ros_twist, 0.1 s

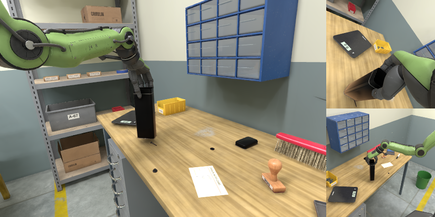R 649 -105 208, 5 -15 -99, 94 35 -1, 38, tips 16 17 124, 21 70 126, 4 70 126, -13 71 122. Camera 105 -591 352, 78 56 -28, 57 -82 -7

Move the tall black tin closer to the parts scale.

twist: {linear: {x: 0.126, y: 0.058, z: -0.013}, angular: {x: -0.03, y: 0.05, z: 0.14}}
gripper: {position: 0.023}
thumb: {thumb_x: 0.000, thumb_y: 0.000, thumb_z: 0.000}
index: {index_x: 0.000, index_y: 0.000, index_z: 0.000}
middle: {middle_x: 0.000, middle_y: 0.000, middle_z: 0.000}
ring: {ring_x: 0.000, ring_y: 0.000, ring_z: 0.000}
